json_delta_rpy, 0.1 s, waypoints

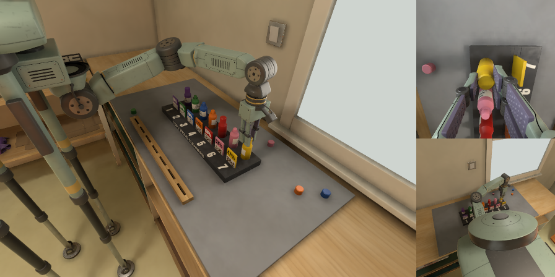R 687 -383 133, 1 -1 -100, -100 0 -1, 25. Base. Camera 242 -784 606, 43 64 -64, 84 -54 2

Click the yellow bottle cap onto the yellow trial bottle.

{"arm": {"position": {"x": 0.1, "y": 0.0, "z": 5.0}, "rotation": {"roll": 0.4, "pitch": 0.4, "yaw": -0.1}, "grip": 0.13}, "base": {"forward": 0.5, "left": 0.4, "turn_left": 0.0}}
